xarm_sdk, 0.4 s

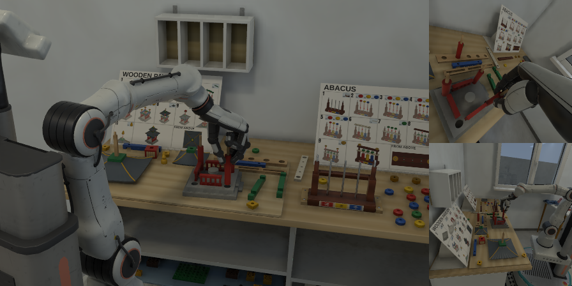R 530 -56 139, 2 -2 -100, 79 -62 3, 9, tips 22 52 177, 34 83 178, 9 82 177, -14 61 79, -31 60 72. Base. Camera -636 -694 751, 79 46 -39, 51 -86 1
arm.set_servo_cartesian([529.5, -55.9, 138.7, 178.5, 0.0, 51.9])
arm.set_gripper_position(58)
arm.move_thumb(21.5, 52.4, 176.6)
arm.move_index(34.3, 83.5, 178.5)
arm.move_middle(9.0, 82.5, 177.0)
arm.move_ring(-14.4, 60.8, 79.3)
arm.move_little(-31.4, 59.6, 71.9)
base.move(0.0, 0.0, 0.0)

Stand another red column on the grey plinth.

arm.set_servo_cartesian([529.6, -54.6, 132.2, 178.6, 0.0, 51.9])
arm.set_gripper_position(0)
arm.move_thumb(24.2, 66.5, 172.4)
arm.move_index(32.1, 73.4, 175.3)
arm.move_middle(8.7, 78.0, 175.1)
arm.move_ring(-14.6, 61.2, 78.9)
arm.move_little(-30.6, 58.9, 72.8)
